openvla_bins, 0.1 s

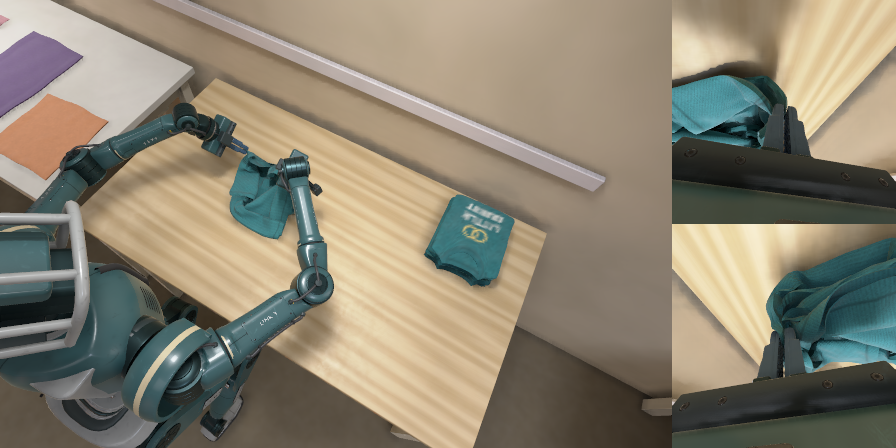R -141 -161 1157, -19 -11 98, -45 89 2, 4. L -293 -236 1191, 54 25 80, 45 -90 -2, 4. Base. Camera 1844, 3 -46 -89

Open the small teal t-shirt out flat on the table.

129 128 134 124 128 128 0 129 128 134 125 126 129 13 128 128 128
